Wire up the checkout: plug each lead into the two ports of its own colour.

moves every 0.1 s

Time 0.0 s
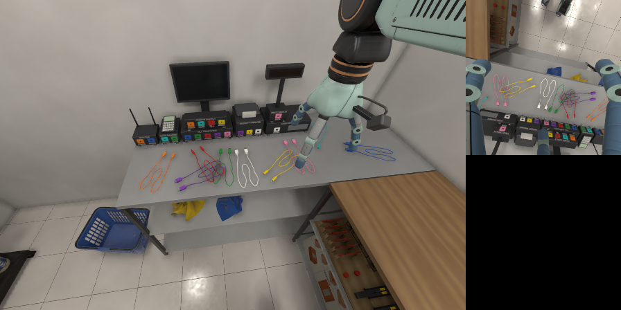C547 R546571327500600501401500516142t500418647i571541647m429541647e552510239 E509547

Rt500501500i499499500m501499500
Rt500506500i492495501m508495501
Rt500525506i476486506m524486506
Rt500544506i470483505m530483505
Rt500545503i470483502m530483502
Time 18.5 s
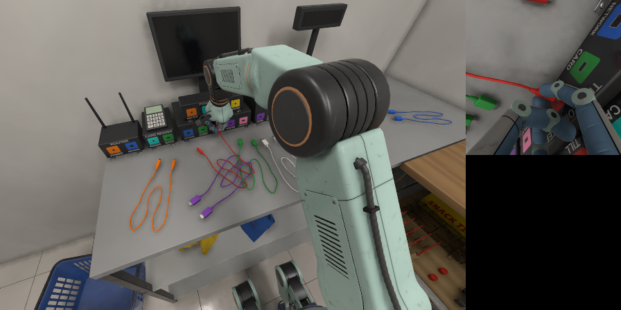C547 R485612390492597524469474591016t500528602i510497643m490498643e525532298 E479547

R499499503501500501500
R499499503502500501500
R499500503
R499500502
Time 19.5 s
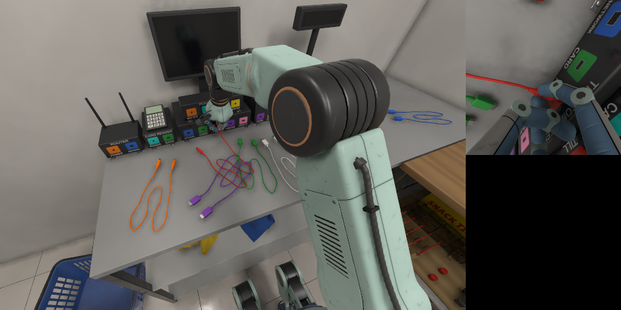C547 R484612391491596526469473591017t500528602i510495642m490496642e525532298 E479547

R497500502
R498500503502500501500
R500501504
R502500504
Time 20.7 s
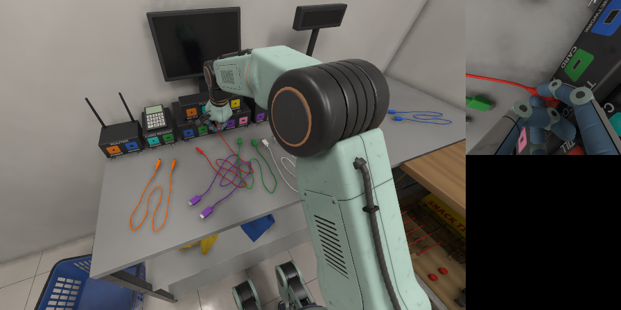C547 R484612392490595528469470590018t500528603i510494642m490494642e525532298 E479547

R501500503502500501500
R500500502504500501500
R500500501506500502500
R500499499506500502500
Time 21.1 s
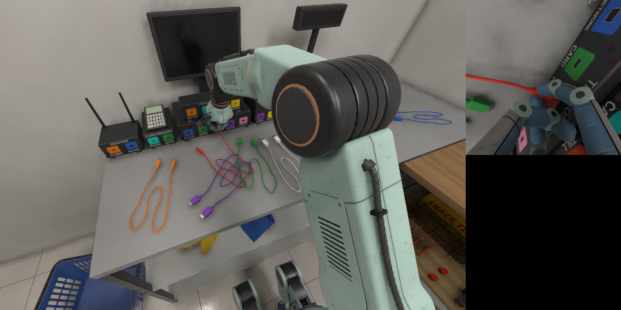C547 R484612392488594532470465589018t500528602i510493642m490494642e526530296 E479547

R500499499505500502500
hold
R500499500
hold
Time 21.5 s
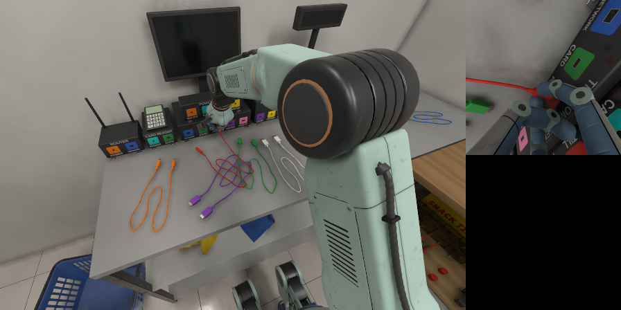C547 R484612391487592536470461587018t500528602i510494642m490494642e527528294 E479547

hold
Ri499503500m501503500
Ri513507499m487507499
Ri512507499m488507499
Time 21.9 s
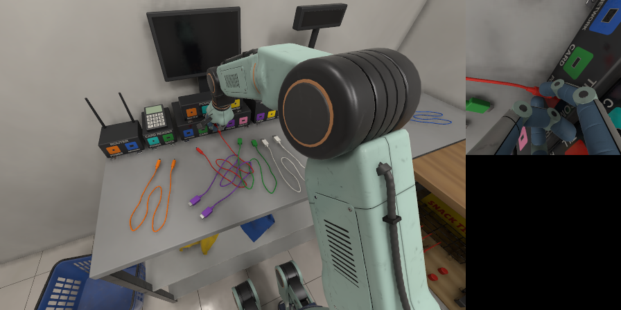C547 R484612392487592537470461587022t500528602i514498641m486498641e527528294 E479547

Ri512507498m488507498
Ri511511503m489511503
Ri504510505m496510505
Ri500508505m500508505
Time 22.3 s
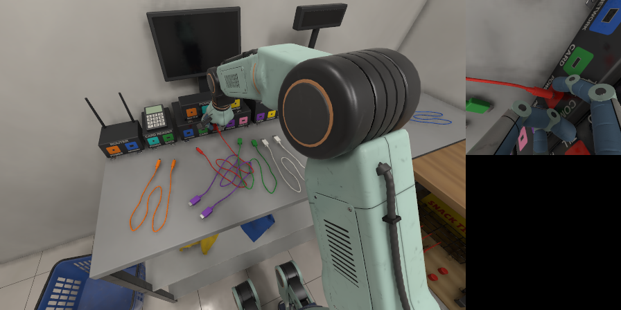C547 R484612391487592536470461587038t500528602i525508644m475509644e527528294 E479547

Ri496505504m503504503
Ri493508504m503502502
Ri491510503m504502502
Ri491511501m505502501
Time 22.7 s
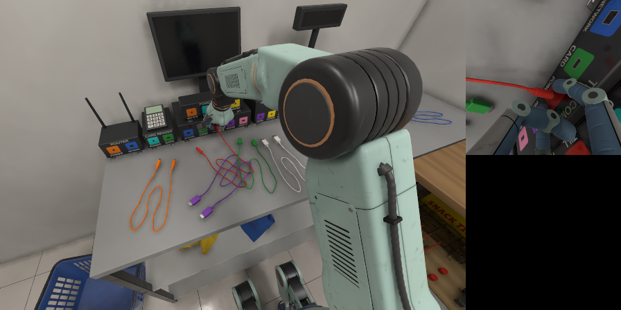C547 R484612391486592537470461587034t500528602i520511648m479512647e527528294 E479547

Ri493511499
Rt500488520i499498498m503498499
R501496500500500499500t500453543i502499498m500498499
R502493498500498498500t500456537
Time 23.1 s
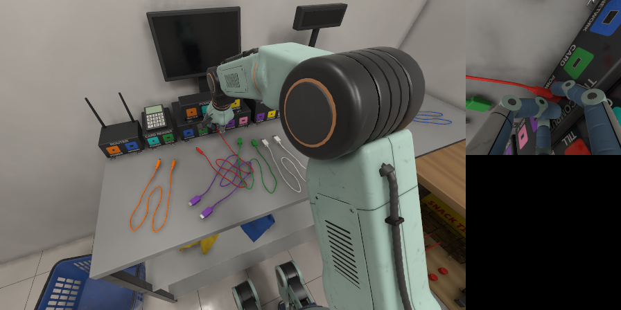C547 R484611391487592537469461587014t500504634i518510646m482511647e527528293 E479547

R501492496500490494500t500464522
R501493496500483490500t500485506
R500495496501479487500t500493503m499501500
R500496496502476485500
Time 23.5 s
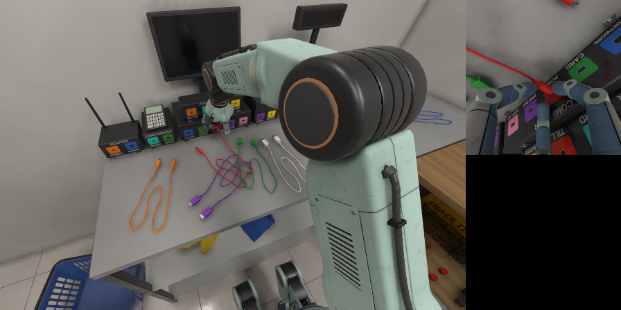C547 R485608389492593535442467574027t500479646i519511646m481511646e527527292 E479547

R500496495504475485500t500498501
R501496495505475486500
R501496494506475487500
R501498493508476487500
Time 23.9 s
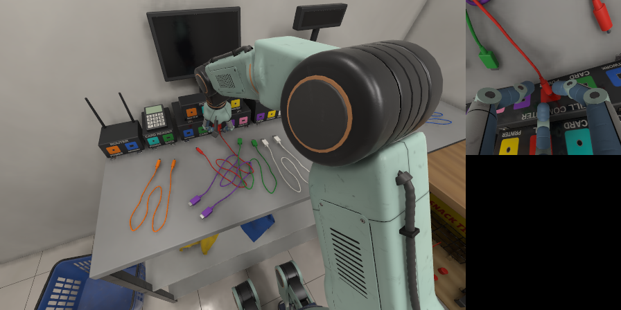C547 R485607387498591541413478544029t500477647i519511646m480511647e527525289 E479547

R501499493510476488500
R500500493510475490500
R500502494511475491500
R501504495512475492500
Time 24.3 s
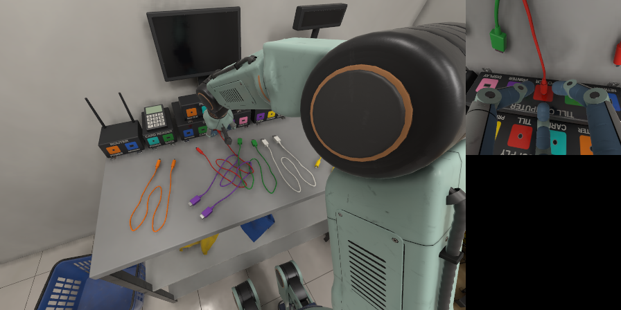C547 R485607385494584554401489506029t500477647i519511646m480511647e530521283 E479547

R500505498513476493500
R500505501513477495500
R500505502512480497500
R500504501509484498500
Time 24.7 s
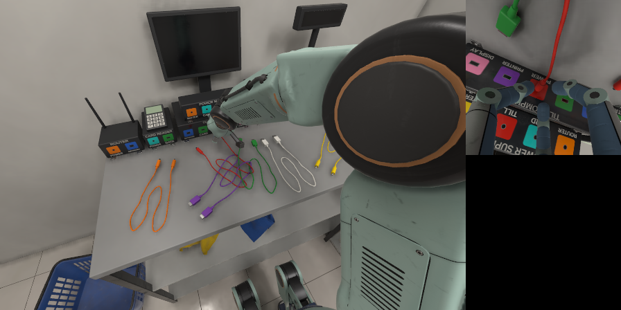C547 R485609385480573565404498473029t500477647i519511646m480511647e533518279 E479547

R500503501506490499500
R500502501504494500500
R500501501502497500500
hold
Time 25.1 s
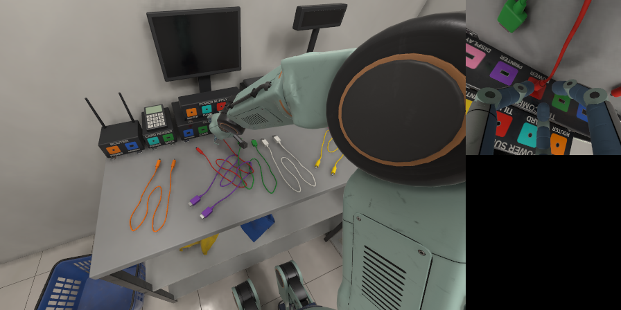C547 R485609386475570567406500465029t500477647i519511646m480511647e533518279 E479547

hold
R499503502
R498506505
R498507506
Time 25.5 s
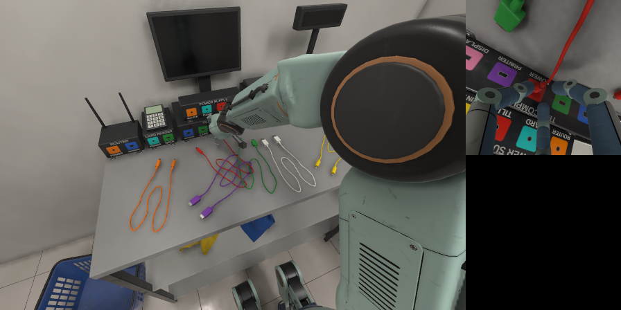C547 R484611387475570567406500465029t500477647i519511646m480511647e533519280 E479547

R498507506
R498506506
R499504505
R500502502
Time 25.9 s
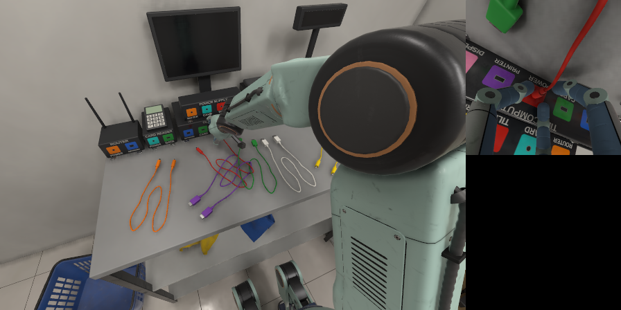C547 R483613389475570567406500465029t500477647i519511646m480511647e531521283 E479547

hold
hold
Rt500505500i496498500m504498500
hold
Rt500505500m504498500
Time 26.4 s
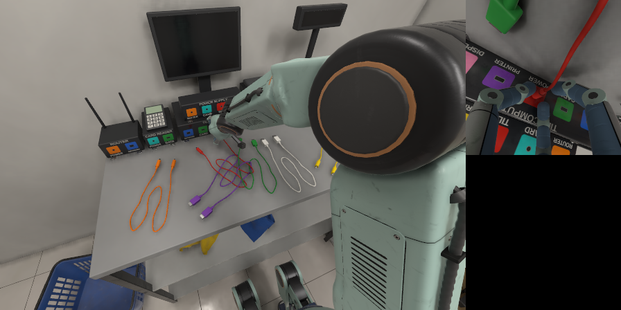C547 R483613389475570567406500465023t500481647i517510646m482510647e531521283 E479547

Rt500505500i496498500m504497500
Rt500501500m504497500
Ri496498500m504497500
Ri496498500m505498500
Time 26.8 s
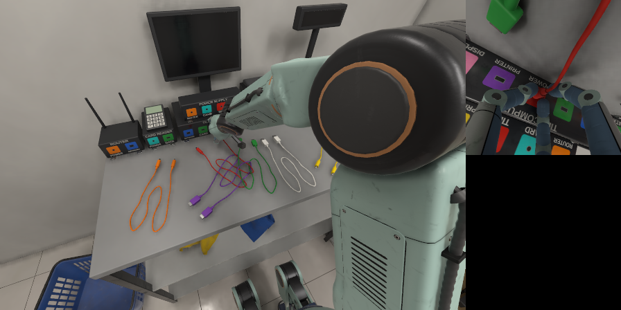C547 R484613389475570567406500465016t500483647i513508646m487507647e531521283 E479547

Ri496498500m505498500
Ri496498500m505498500
Ri501500500m505497500
Rt500502499i499499499m502499499
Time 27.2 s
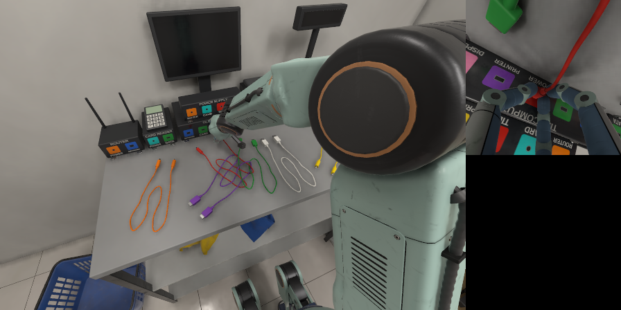C547 R483613389475570567406500465011t500482647i511507647m491506647e531521283 E479547

Rt500513494i486492491m513492491
Rt500520489i476486483m522487482
Rt500520489i477486483m521486483
Ri480486484m518486485
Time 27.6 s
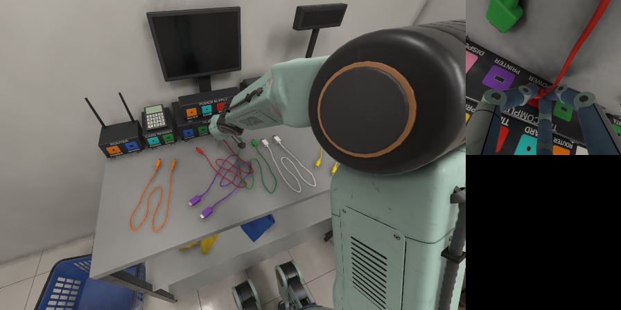C547 R483613389475570567406500465005t500484646i508506645m496506645e531521283 E479547

Ri480486485m516485486
hold
Ri481486485
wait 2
Rt500520489i481485485m516484486
hold
Rt500521489i480484484m516483485
Rt500521488i479484483m517482484
Rt500522488
Rt500523487i478483482m518481483
R499500501
R499500503t500524486i477483481m518480482
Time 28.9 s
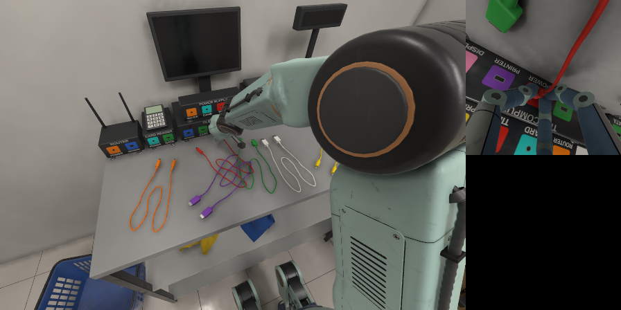C547 R483613389475570567406500465005t500484646i508505645m496505645e531521283 E479547

R498500504t500525485i476482479m519480481
R498499505t500528483i473481476m521478478
R497499506t500527483
R496500506m520478479
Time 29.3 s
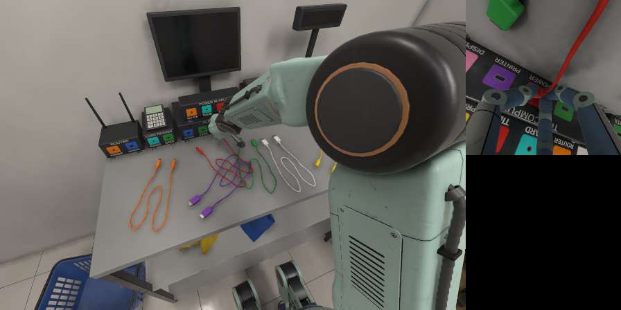C547 R483613390476571567406500466004t500484646i508505645m497505644e531521284 E479547

R496499506
R497498506
R499499506
R499500507t501527483m518477480
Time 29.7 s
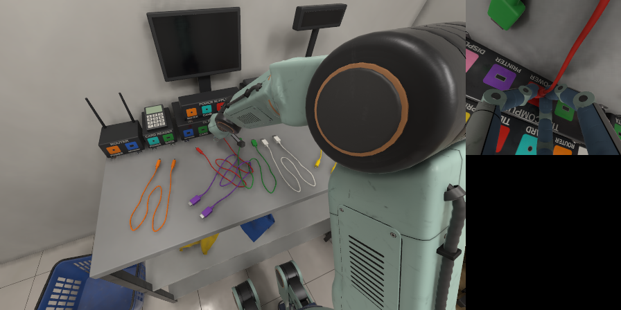C547 R483613390476571566406500466004t500485646i508505645m497505644e531521284 E479547

R499501507i474480476m524482476
R498502505
R496501503
R495500503
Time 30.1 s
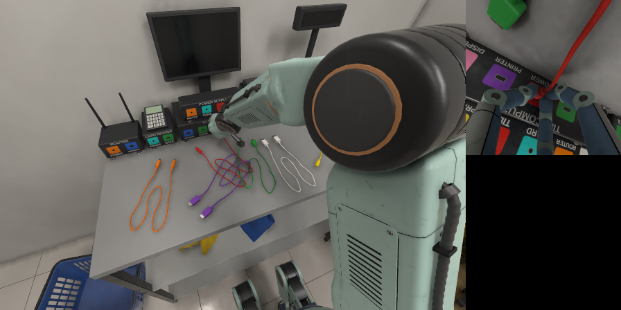C547 R483613391476571567406500466004t500485646i508505645m498505644e531522285 E479547

R496499503
R497498503
R498498504
R499499505
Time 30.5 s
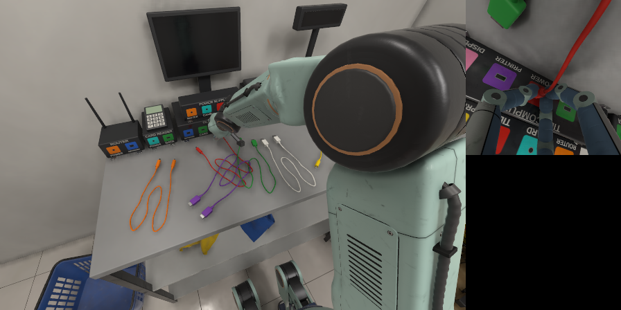C547 R483613391476571566406500466005t500485645i509505645m498506644e531521285 E479547

R499500504
R497500504
hold
hold
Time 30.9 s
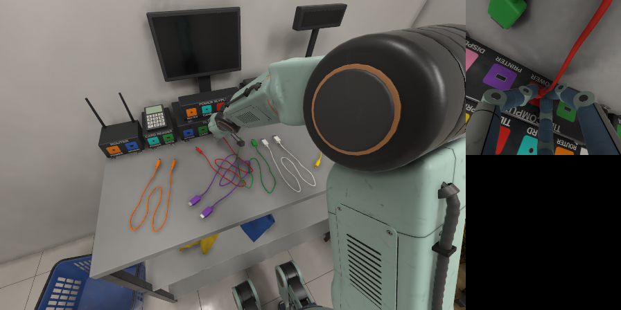C547 R483613391476571567406500466005t500485645i509505645m498506644e531522285 E479547

R498500502t501530479i468478468m528479469
R498500500t501539469i460474452m535475453
R499501499t501540467i459474449m536474450
R499501498t501540467
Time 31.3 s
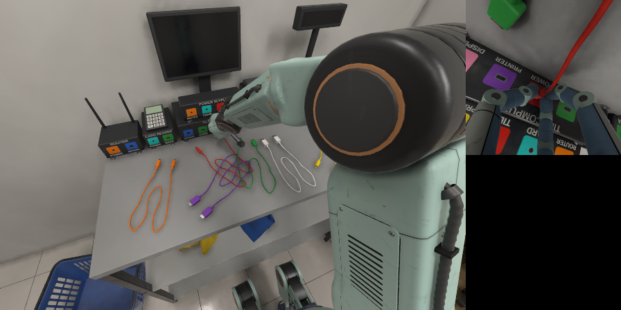C547 R483613391476570567406500466004t500485645i508505645m499506643e531521284 E479547

Rm536474450
R499500498
hold
hold
R500500500500500500500
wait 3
Rt500527483i471481473m526481473
Rt500505498i494496497m505496497
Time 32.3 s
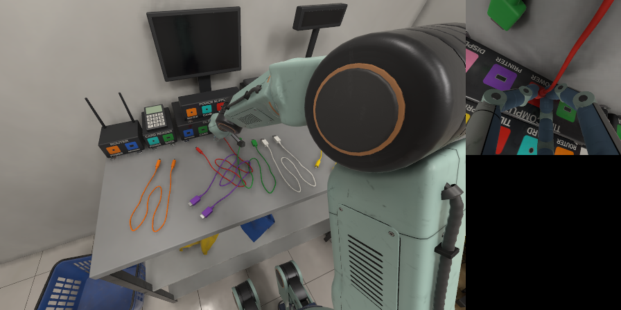C547 R483613391476570567406500466004t500485645i508505645m499506643e531521284 E479547

Rt500498500i502501500m498501500
Rt500496500i504501500m496502500
Rt500496499i504501499m496502499
hold
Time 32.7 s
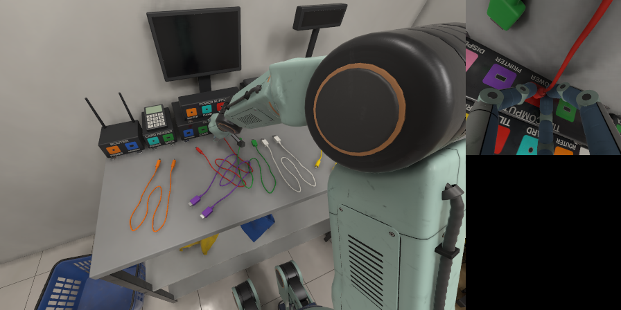C547 R483613391476570567406500466011t500481646i512506646m496507644e531521284 E479547

Rt500499500m498501500
Rt500502501i504503501m492502502
Rt500501501m490502502
Rm491502503
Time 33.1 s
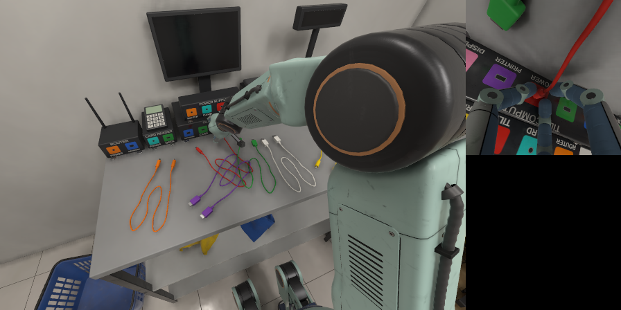C547 R483613391476570567406500466019t500481646i516509646m487509645e531521284 E479547

R500499498
R502496492i501501501m497500502
R503491488498502500500
R504485486493509500500m499500500
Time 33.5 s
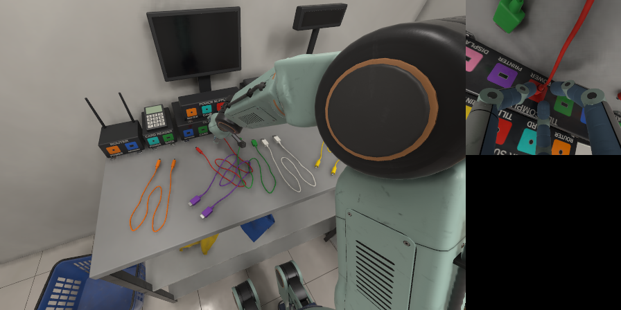C547 R484610387478572566405499468023t500481646i517510647m483510647e532520281 E479547

R501483486488516500500
R497484487485521501500t500499501
R493486489483523502500
R490487490483524504500
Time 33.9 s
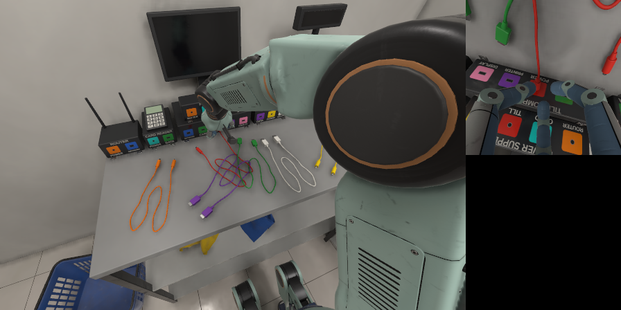C547 R483604381494585552400493500024t500480647i517510647m483510646e531519280 E479547

R488488490483524506500
R488488491484524507500
R488490492485523508500
R488490491487523510500
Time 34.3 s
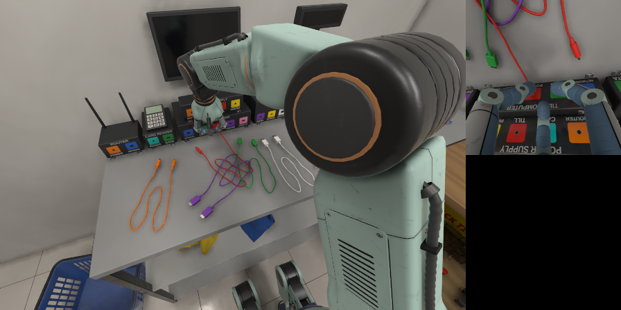C547 R478599376498595533408485537024t500480647i517510647m483510646e527523285 E479547

R488490491488523511500
R489490491489523512500
R490491492490521512500
R491491492492518511500
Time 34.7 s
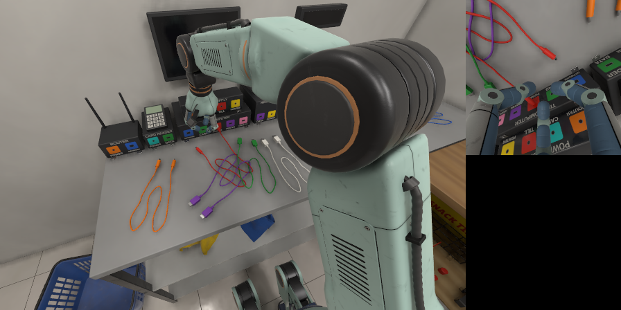C547 R473595372490598519429479567024t500480647i517510647m483510646e525525287 E479547

R491492493495513508500
R492493493498507504500
R494495495499502502500
R497497497
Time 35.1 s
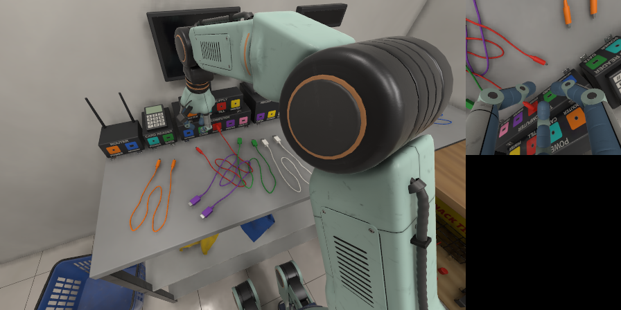C547 R470592370485597517437477574024t500480647i517510647m483510646e526524286 E479547

hold
R500500500
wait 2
Rt500507500i504503500m496502500
Rt500528489
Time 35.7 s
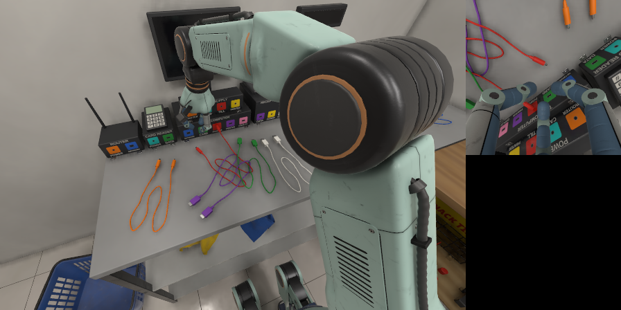C547 R470592369485597517436477574024t500483647i519511647m482511646e526524286 E479547

Rt500537475m496502500
Rt500537465
Rt500525469
Rt500512480
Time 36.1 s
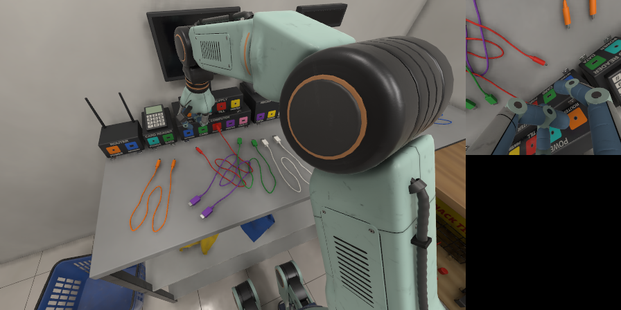C547 R470592369485597517436477574035t500527611i521513647m479512647e526524286 E479547

Rt500504488
hold
hold
R500506500t500500498
R500512500
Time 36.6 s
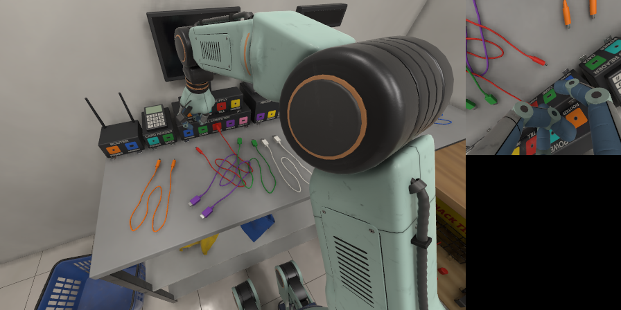C547 R470593369485597517436477574036t500529602i521513647m479513647e526524286 E479547

R500522500
R501530500
R501531500t500500501
R501526500
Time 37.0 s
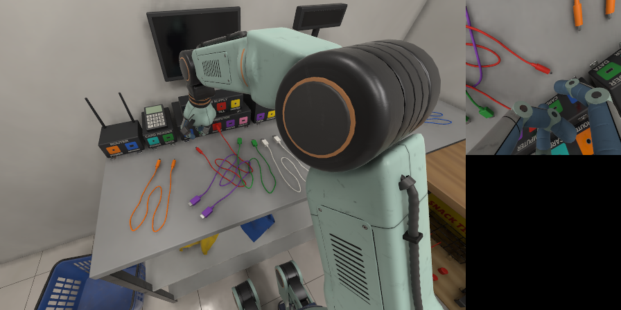C547 R470604370485597517436478574036t500529601i521513647m479513647e525525288 E479547

R500519500
R500512500
R500505500
hold
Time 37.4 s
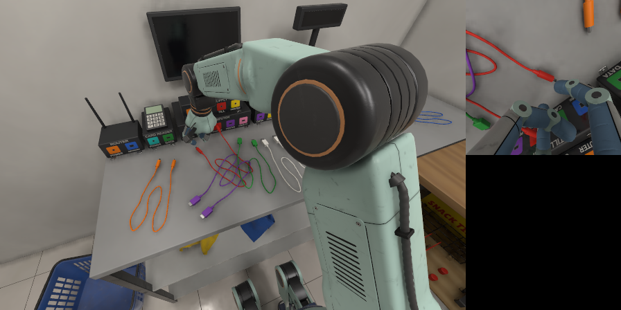C547 R470610370485597517436478574036t500529602i521513647m479513647e524526289 E479547

hold
hold
R500501499
R500503498
R499504497
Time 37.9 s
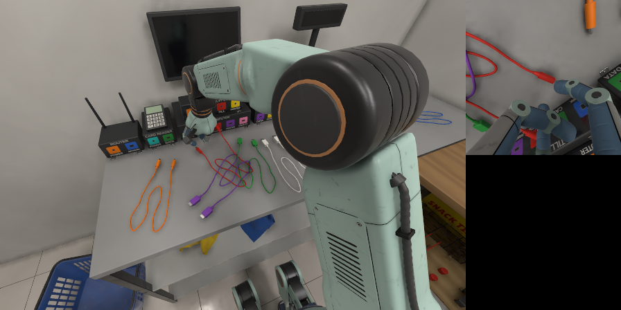C547 R470611369485597517436477574036t500529602i521513647m479513647e524526289 E479547

R499504497
R499504497
R499504497
R499504497
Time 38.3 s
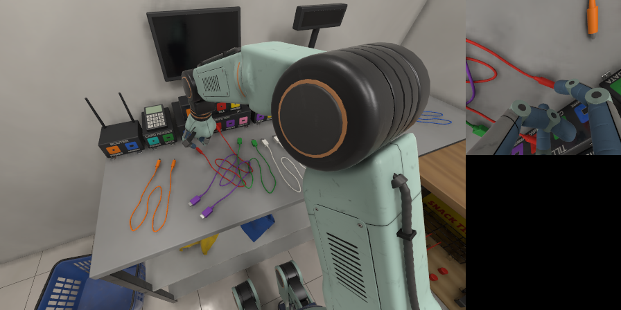C547 R469613368485597517436477574036t500529602i521513647m479513647e524526288 E479547

R499504497
R499503498
R500503498
R500504497
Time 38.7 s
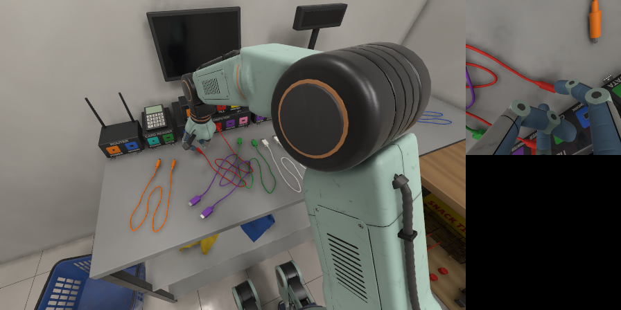C547 R469614367485597517436477574036t500529602i521513647m479513647e524525288 E479547

R499504497
R499505498
R500506500
R500505500
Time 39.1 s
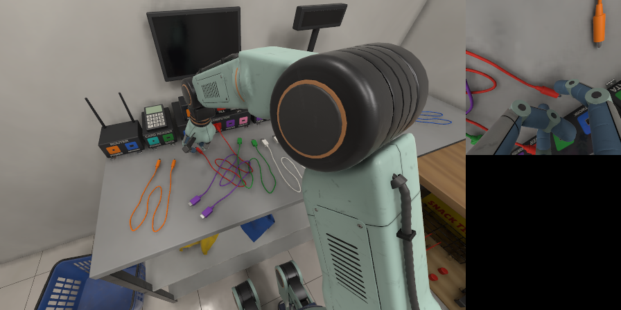C547 R469617366485597517436478574036t500529602i521513647m479513647e524526288 E479547

R500505500
R500505500
R500505500
R500504500
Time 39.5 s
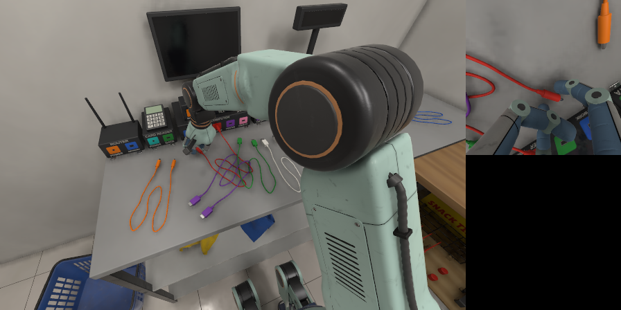C547 R469619366485597517436477574036t500529602i521513647m479513647e524526289 E479547

R500504500
R501504500
R501504500
R500500500i500499500
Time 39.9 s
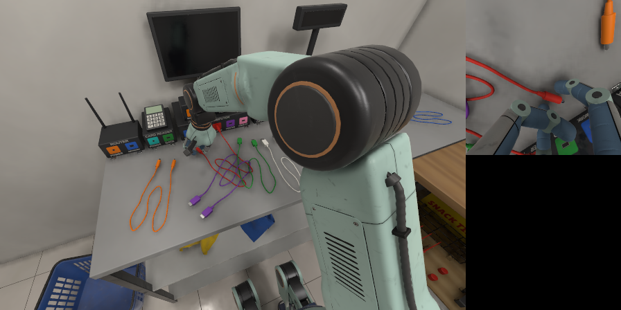C547 R469620366485597517436477574036t500529602i522513647m479513646e524526289 E479547

hold
hold
hold
hold
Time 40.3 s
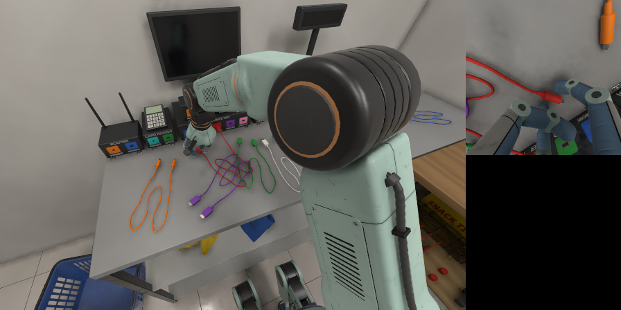C547 R469619366485597517436477574036t500529602i521512647m479512646e524526289 E479547

hold
R500499500i499500500
hold
R500499500
hold
Ri501500500
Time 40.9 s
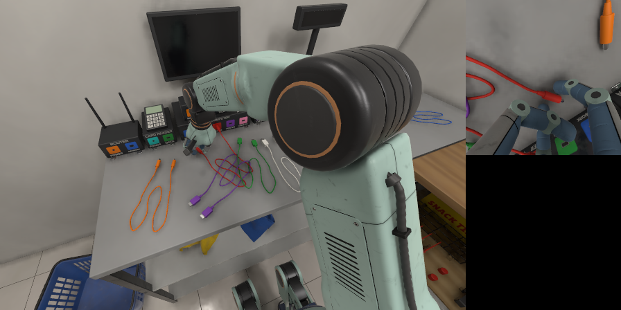C547 R469619366485597517436477574035t500529602i521512647m479512646e524526289 E479547

hold
Ri491495500m509495500
Ri480488492m520488493
Ri479488492m520488492
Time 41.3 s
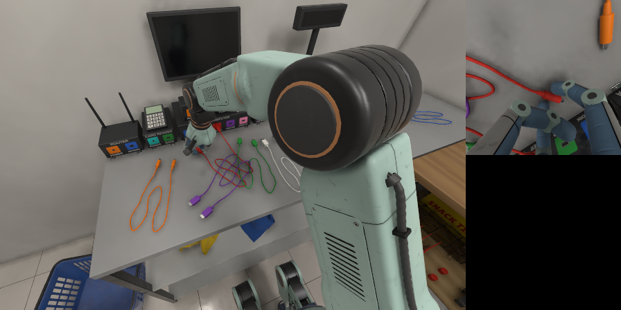C547 R469619366485597517436477574024t500529602i514508646m486508646e524526289 E479547

Ri483490491m517490491
Ri478490487m522490487
Ri478493486m523492486
Rm523494486
